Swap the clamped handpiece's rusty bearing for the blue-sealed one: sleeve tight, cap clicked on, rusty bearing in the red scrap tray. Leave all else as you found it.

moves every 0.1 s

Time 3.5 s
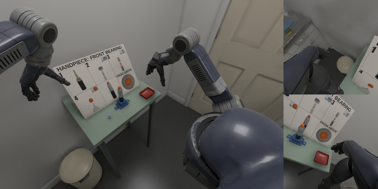C544 R518588372500600500442500581096t515488623i521606624m504606625r487607622l472604602e583588321 L413576338511597522594483530096t515512623i521394624m504394625r487393622l472396602e407532261 E465544

R500499498 L500499498
R500497498 L500497498
R500492499e499493501 L500493498e501494501
R499486499e499487500 L500487498e500487501
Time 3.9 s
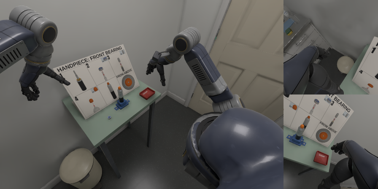C544 R518588372500600499442500582096t515488623i521606624m504606625r487607622l472604602e583589321 L414575338511597522594483530096t515512623i521394624m504394625r487393622l472396602e408533261 E465544

R499481498e499481500 L499481498e500482501
R500476498e499478501 L499476498e501480501
R500471498e499474503 L500472498e503477501
R500474498e499476503 L500475499e503478501
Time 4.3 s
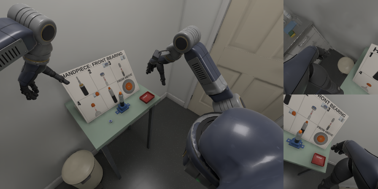C544 R518586372500600500442500581096t515488623i521606624m504606625r487607622l472604602e583588322 L413574338511597522594483530096t515512623i521394624m504394625r487393622l472396602e408533261 E465544

R500480499e499481501 L500480499e501482501
R500482499e499482500 L500481498e500483501
R499480499e499481500 L500481498e500482501
R500477498e499479501 L499479498e501480501
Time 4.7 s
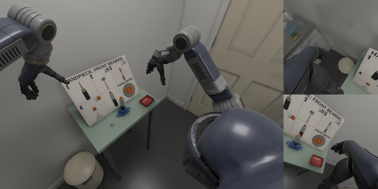C544 R517587372500600500442500581096t515488623i521606624m504606625r487607622l472604602e583588322 L413574338511597522594483530096t515512623i521394624m504394625r487393622l472396602e408533261 E465544

R500478498e500479501 L500478498e501480501
R500480498e500480500 L500480498e501481501
R500480498e499481500 L500481498e501481501
R499479498e499480501 L500480498e501481501
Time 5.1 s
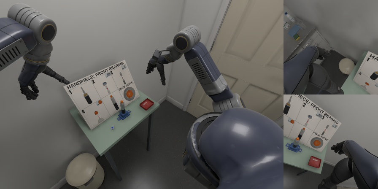C544 R518586372500600500442500581096t515488623i521606624m504606625r487607622l472604602e583588322 L413574338511597522594483530096t515512623i521394624m504394625r487393622l472396602e408533261 E465544

R499480498e499481501 L500480498e500482501
R500482498e499482500 L499482498e500482501
R500486499e500484498 L499486498e499484501
R500491499e500490498 L500491498e499490501
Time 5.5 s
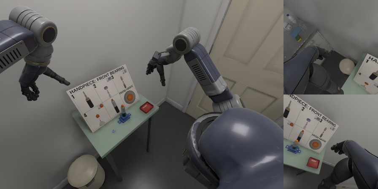C544 R518588372500600500442500581096t515488623i521606624m504606625r487607622l472604602e584589322 L413576338511597522594483530096t515512623i521394624m504394625r487393622l472396602e407533261 E465544

hold
hold
hold
hold
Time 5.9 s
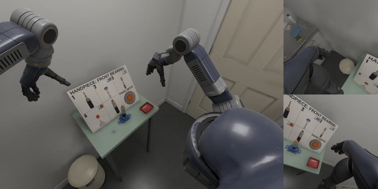C544 R518589372500600500442500581096t515488623i521606624m504606625r487607622l472604602e584588321 L413576338511597522594483530096t515512623i521394624m504394625r487393622l472396602e407533261 E465544

hold
hold
Le499510504
Le497517505
Le498518506
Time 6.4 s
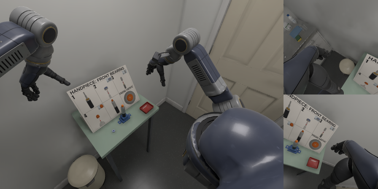C544 R518588372500600500442500581096t515488623i521606624m504606625r487607622l472604602e583588321 L413576338511597522594483530096t515512623i521394624m504394625r487393622l472396602e406536262 E465544

hold
hold
hold
hold
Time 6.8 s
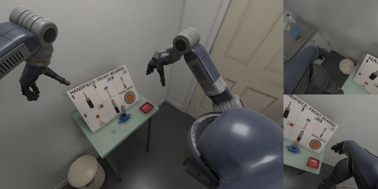C544 R518588372500600500442500581096t515488623i521606624m504606625r487607622l472604602e583588321 L413575338511597522594483530096t515512623i521394624m504394625r487393622l472396602e406538263 E465544

B501495502
B502487505
B504477508
B506468510
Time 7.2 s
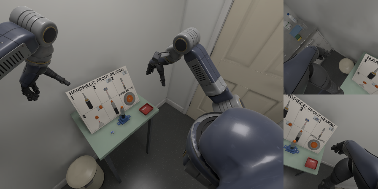C543 R518588372500600500442500581096t515488623i521606624m504606625r487607622l472604602e584588321 L414575338511597522594482530096t515512623i521394624m504394625r487393622l472396602e406538264 E465544

B508461513
B509455515
B510449517
B511446518
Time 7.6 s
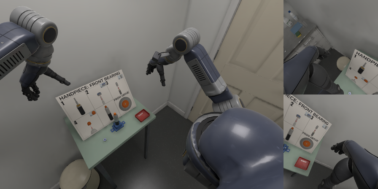C544 R518588372500600500442500581096t515488623i521606624m504606625r487607622l472604602e582588319 L414576338511597522594483530096t515512623i521394624m504394625r487393622l472396602e405538262 E465544

B511444519
B511443519
B511444519
B510448518
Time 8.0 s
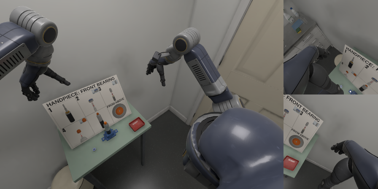C544 R517588372500600499442500581096t515488623i521606624m504606625r487607622l472604602e582588318 L413575338511597522594483530096t515512623i521394624m504394625r487393622l472396602e404538262 E465544

B509452517
B509457515
B507464512
B505472510
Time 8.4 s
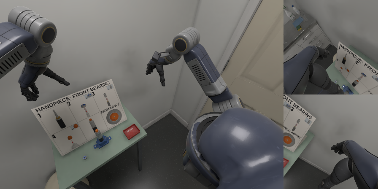C544 R517588371500600499442500581096t515488623i521606624m504606625r487607622l472604602e582588319 L413576337511597522594483530096t515512623i521394624m504394625r487393622l472396602e404538261 E465544

B504480507
B502489503
hold
hold
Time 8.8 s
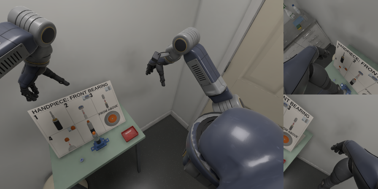C544 R517588371500600499442500581096t515488623i521606624m504606625r487607622l472604602e583588321 L413575337511597522594483530096t515512623i521394624m504394625r487393622l472396602e405538262 E465544

hold
hold
hold
R501500500 E502501
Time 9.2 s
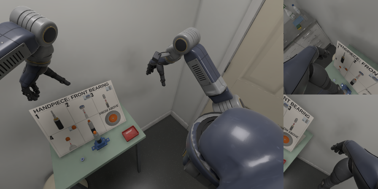C544 R518588372500600499442500582096t515488623i521606624m504606625r487607622l472604602e584588321 L414575338511597522594483530096t515512623i521394624m504394625r487393622l472396602e406538263 E465544

L500499498 E519507
E548519
E581532
E605541
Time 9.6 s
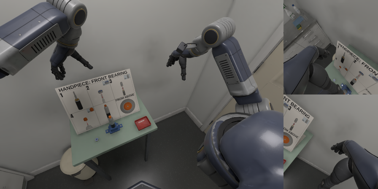C549 R549586365500600500462500593096t515488623i521606624m504606625r487607622l472604602e602586302 L440574356516597519598483507096t515512623i521394624m504394625r487393622l472396602e416536285 E478549

E612543
E599538
E569527
hold
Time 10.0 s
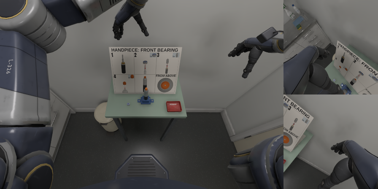C558 R598583338500600500501500600096t515488623i521606624m504606625r487607622l472604602e622583258 L494571372522597511593483468096t515512623i521394624m504394625r487393622l472396602e444533316 E501558

hold
hold
hold
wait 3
Lm500502500
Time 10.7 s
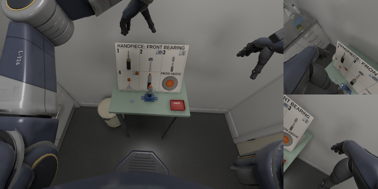C558 R602583335500600500504500600096t515488623i521606624m504606625r487607622l472604602e623583255 L499570372522597511592483466096t515512623i521394624m504394625r487393622l472396602e447533318 E503558

Li498500500m500519499r500511501l500502501
Li496500500m500544485r500542494l502524507
Li495500500m502556462r502564467l506554496
Li496500500m502543456r503553447l507562468
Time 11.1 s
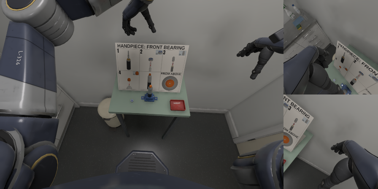C558 R602583335500600500504500600096t515488623i521606624m504606625r487607622l472604602e623583255 L499570372522597511592483466077t515512623i517394624m505446601r488448605l475435606e447533318 E503558

Lm502520467r502526452l504540454
Lr501504475l502514464
Lm500502493
Rt500501500i500499500m500499500r500499500 Lt500499500i500503501m500500495r500499497l501499493
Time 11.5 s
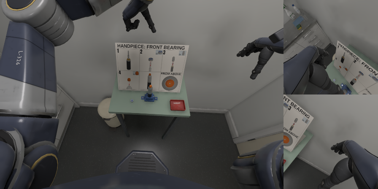C558 R602583335500600500504500600096t515488623i521606624m504606625r487607622l472604602e623583255 L499570372522597511592483466071t515512623i515395624m506457577r490460568l479462564e447533318 E503558

R495503499502498501500t500509501i500491501m500491500r500491500l500493504 L499503497500503500500t500491501i500514501
R489508500505495502500t500511501i500487501m500488500r500488500l500491505 L501508495501507501500t500488501i500516499
R483514502508492502500t500515501i500486501m500488500r500488500l500491504 L502513494501512502500t500486500i500514496
R478519503511490503500t500513500i500488500m500488500r500488500l501490504 L503517492501515502500t500488494i500512485
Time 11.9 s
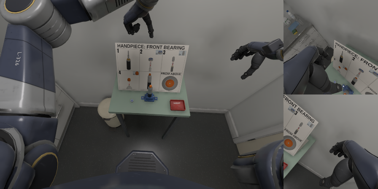C558 R596588336496600509495491599076t515501624i521591626m504594625r488594622l472595607e620590253 L500575370521597509587485453049t515499624i516413622m506457574r490459566l479461559e444535318 E503558

R476521503512489504500t500513500i500488500m500488500r500488500l501492503 L503519491501517502500t500487487i501512484
R476521503512488504500t500513500i500489500m500488500r500488500l500486502 L503519490501518502500t501488484i501510488
R476521503512488505500t500512500i500489500m500488500r500488500l500487501 L504519491501517503500t501489487i501510495e489506500
R476522503513488505500t500506500i500497500m500499500r500494500l500493499 L504519491501517503500t501487493i501508499e490505500
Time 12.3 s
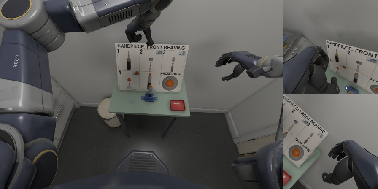C558 R585598339486596526479472594047t515516624i521577626m504579625r488579622l473579610e610607247 L502584366519598505572489431027t517483608i517427608m506457574r490459566l479461559e439538319 E503558

R476522503513488504500t502524495i500488498m500494499r500494500l500497499 L504519491501517502500e488508500
R476521504512488504500t500502500i500498500m500496500l500498500 L504519491501517502500t500496499i500503499e489509500
R476522504512488504500t501517496i500488498m500491499l500498500 L504519491502517502500t501489496i502511495m500500498r500500498l500500498e490509500
R476522504512489505500t499490502i500503501m500497500 L504520491502517502500t500501500i500501500m500500501r500500501l500501500e490509500
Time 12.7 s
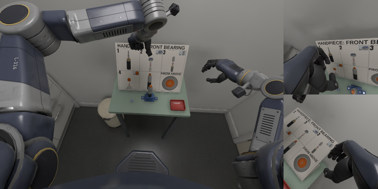C558 R575607342474588540465453581027t516529622i521569625m504573625r488575622l473577609e594620241 L504593363516599502551493415011t517472605i518436605m506457573r490460565l479461558e434541319 E503558

R476522504512489505500 L504519491501518503500t500500501i500500501m500500501r500500501l500500501e491509500
R477523504512488504500 L504519491501518503500i499495503e492510500
R477522504512488504500 L504519491501517502500e490509499
R477522504512488504500 L504519491501517502500e491509499
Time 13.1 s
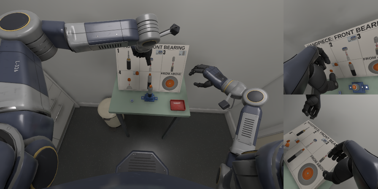C558 R564617344460577549456437564040t515519624i521574626m504574625r488575622l473577609e579627239 L506602359512599500527496404016t517475607i517432608m506457574r490459566l478461560e430545319 E503558

R481519503511490503500 L504519490501517502500e492509499
R485514502508493502500 L504519491501517502500e493509499
R491508501504496501500 L505520491501517503500e492508499
R496503500502498500500 L505519490502517503500
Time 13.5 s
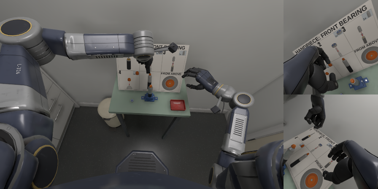C558 R558622346453571553453429553040t515519624i521574626m504574625r488575622l473577609e574629239 L509611355507600499500499400016t517475607i517432608m506457574r490459566l478461560e427549318 E503558

L505519490502517502500
L504519491501518502500
L504519491501518502500
L504519491501517502500e496507499
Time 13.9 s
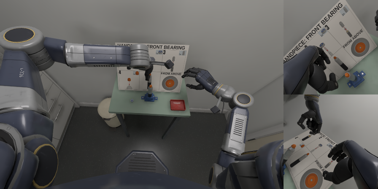C558 R558622346453571553452429552040t515519624i521574626m504574625r488575622l473577609e574629239 L511620352503600499473500404016t517475607i517432608m506457574r490459566l478461560e424554318 E503558

L504518491501516502500
L504517491501515502500
L503517493501512502500
L502518496501506501500
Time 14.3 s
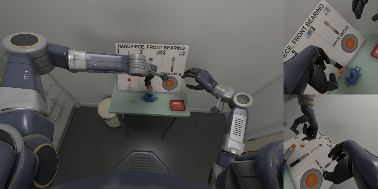C558 R558623346453571553452429552040t515519624i521574626m504574625r488575622l473577609e573629239 L512628349500600500454500411016t517475607i517432608m506457574r490459566l478461560e423557317 E503558

L501513498500502500500
L499505498
L499500499
hold
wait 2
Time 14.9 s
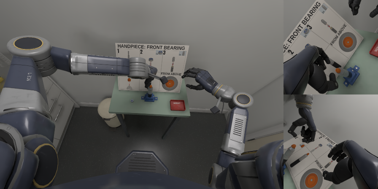C558 R558623346453571553452429552040t515519624i521574626m504574625r488575622l473577609e573629239 L513631349500600500453500412016t517475607i517432608m506457574r490459566l478461560e424560317 E503558

hold
R499499498 L499499498
hold
R499499498
R499499498
hold
L499501499
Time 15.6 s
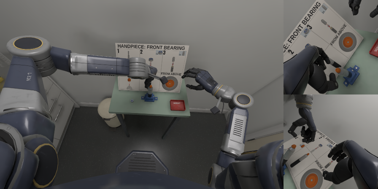C558 R558623345453571553452429552040t515519624i521574626m504574625r488575622l473577609e573629239 L512631349500600500453500412016t517475607i517432608m506457574r490459566l478461560e423560317 E503558

L500509500e503502501
L500517500
L500518500
L500515500
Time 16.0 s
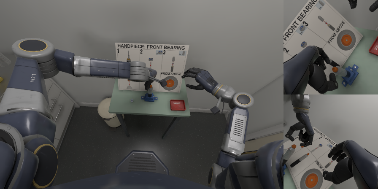C558 R558622345453571553452429552040t515519624i521574626m504574625r488575622l473577609e573629239 L513636349500600500453500412016t517475607i517432608m506457574r490459566l478461560e425562317 E503558

L500513499
L499510499
L499505498
L499501499
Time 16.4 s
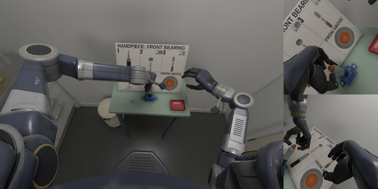C558 R558622345453571553452429552040t515519624i521574626m504574625r488575622l473577609e573629239 L513641349500600500453500412016t517475607i517432608m506457574r490459566l478461560e425566317 E503558

hold
Lt501495500i501505500
L500499499
Li501505500
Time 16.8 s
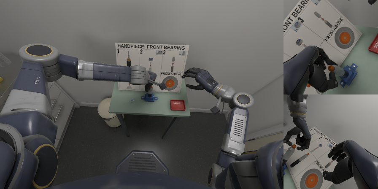C558 R558622345453571553452429552040t515519624i521574626m504574625r488575622l473577609e573629239 L513641349500600500453500412010t517471607i518436608m506457574r490459566l478461560e425566317 E503558

Lt500497500i500505500
Li500505500
Lt500498500i500505500
Lt500498500i500505500
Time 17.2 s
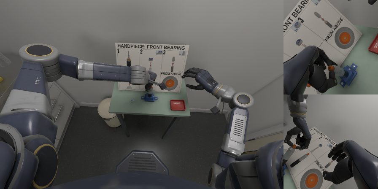C558 R558622345453571553452429552040t515519624i521574626m504574625r488575622l473577609e573629239 L513641349500600500453500412004t517468607i518441609m506457574r490459566l478461560e425566317 E503558

Lt500497500i500501500
Lt500499498i500502498
Lt500496497i501506496m500500497r500500497l501500498
Lt501492496i502509495
Lt501492496m500500497r500500497l501500497
Lt501491496i502510495m500500497r500500497l501500497
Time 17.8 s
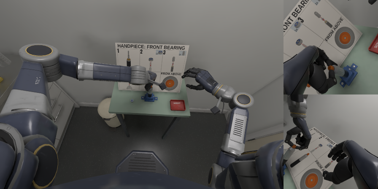C558 R558622345453571553452429552040t515519624i521574626m504574625r488575622l473577609e573629239 L513641349500600500453500412003t518467606i519442608m506457571r490460563l479461557e425566317 E503558

Lm500500497r500500497
Lm500500497r500500497l500500498
Lm500500497r500500497l500500498
hold
Lm500500497r500499497l500499498
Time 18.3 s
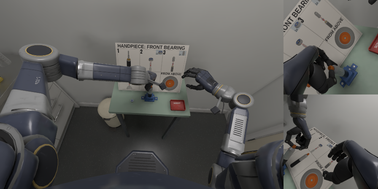C558 R558622345453571553452429552040t515519624i521574626m504574625r488575622l473577609e573629239 L513641349500600500453500412002t518467606i519442608m506457567r490460559l479460554e425566317 E503558

L499495498
L499492499m500500497r500499498l500499498
L500489499e500491501
L499488498m500499498r500499498l500499498e500490501
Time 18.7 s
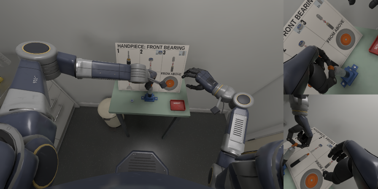C558 R558622345453571553452429552040t515519624i521574626m504574625r488575622l473577609e573629239 L513638349500600500453500412002t518466606i519442608m506457564r490459557l478459552e425564317 E503558

L499486499e498492500
L499485500e498492500
L500491499e499495500
Re505500500 Le500498500
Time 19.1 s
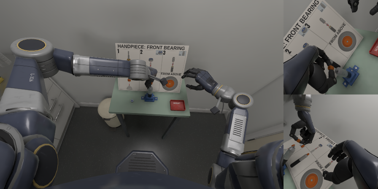C558 R558623345453571553452429552040t515519624i521574626m504574625r488575622l473577609e573630239 L513634349500600500453500412003t518466606i519442608m506456563r490458556l478458551e424561317 E503558

hold
hold
R490499500497499497500t500502500i500499500r500499500l500499500 L493498499501501500500
R479501501493499494500t500501500 L484500498
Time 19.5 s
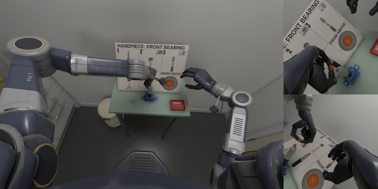C558 R555623346455574550450433554039t515520624i521574626m504574625r488575622l473576609e574629239 L511633349500600501453500412003t518466606i519442608m506456563r490458556l478458551e423560317 E503558

R471501502490499491500 L474511498502501500500t501493497m500499500r499499500
R465502502489498488500 L466524498502502500500i502509495e473511487
R463503502488498487500 L462529498501502500500e471512484
R463503503488499488500 L462530498501502500500e471513482
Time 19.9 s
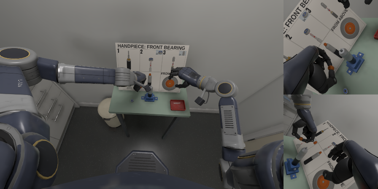C558 R541625347468589534438454563038t515520624i521573626m504574625r488574622l473576609e583626244 L496643349500600503450502413003t518466606i520442608m506455563r490457556l478458551e412564312 E503558

R464503503488499488500 L463530498502502500500e472515480
R464503502488498488500 L463530498502502500500e474514479
R464503502488498488500 L463529497502502500500e476513478
R464503503488499489500 L463529497502502500500e478514477
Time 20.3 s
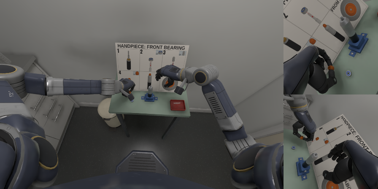C558 R526627347485598515429479568038t515520624i521573626m504574625r488574622l473576609e592618263 L480657348500600506448505415003t518466606i520442608m506455563r490457556l478458551e400570302 E503558

R464503503488499489500 L465528498502502500500e481513478
R467504502489498489500 L469527498
R476507501493499492500 L479525498501501500500
R486509500496500496500 L489522498
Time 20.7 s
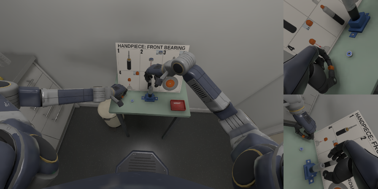C558 R514630348500600501427499568038t515520624i521573626m504574625r488574622l473576609e589609283 L469669347500600507446506416003t518466606i520442608m506455563r490457556l478458551e394577293 E503558

R495506499 L497516499
L500511499
L501507499
L500505499
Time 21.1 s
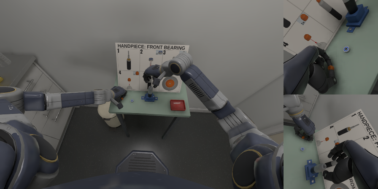C558 R513631348500600500427500568038t515520624i521573626m504574625r488574622l473576609e588609285 L468674348500600507446506416003t518466606i520442608m506455563r490457556l478458551e394582291 E503558

hold
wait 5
R501500499 L501499499
hold
R501499498
